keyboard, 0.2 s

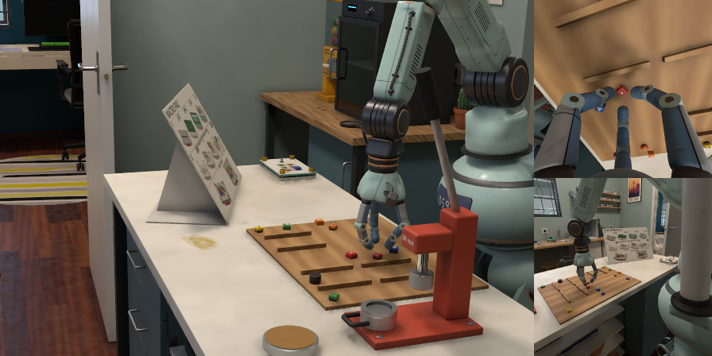R 239 542 1524, 0 100 1, -91 0 42, 28, tips 0 -22 147, 19 11 147, -19 11 147. Base. Camera 590, 1 26 96, 100 -2 0

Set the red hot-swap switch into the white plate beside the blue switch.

> f3 w1 e1 x1
